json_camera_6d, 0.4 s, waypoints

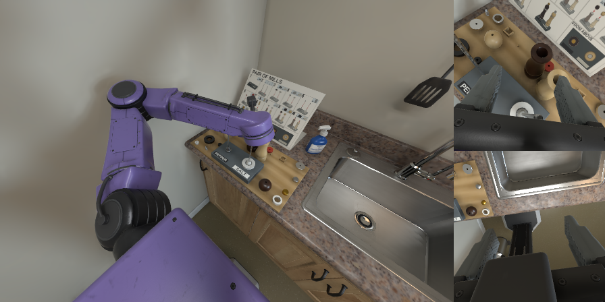R 480 -51 199, 0 66 75, 76 49 -43, 94. L 94 -75 589, 9 -9 99, 99 9 -8, 73. Base. Head 41 49. Camera 603, 0 -66 -75
{"right": {"position": [0.480, -0.051, 0.199], "rotation": [0.656, -0.568, 0.497, 0.755, 0.492, -0.433], "gripper": 0.094}, "left": {"position": [0.094, -0.075, 0.589], "rotation": [0.084, -0.992, -0.094, 0.992, 0.091, -0.082], "gripper": 0.073}, "base": [0.000, 0.000, 0.000], "head": [0.716, 0.849]}

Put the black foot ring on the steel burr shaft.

{"right": {"position": [0.480, -0.051, 0.199], "rotation": [0.656, -0.568, 0.497, 0.755, 0.492, -0.434], "gripper": 0.094}, "left": {"position": [0.047, -0.170, 0.606], "rotation": [0.202, -0.974, -0.106, 0.956, 0.220, -0.195], "gripper": 0.073}, "base": [0.000, 0.000, 0.000], "head": [0.716, 0.849]}
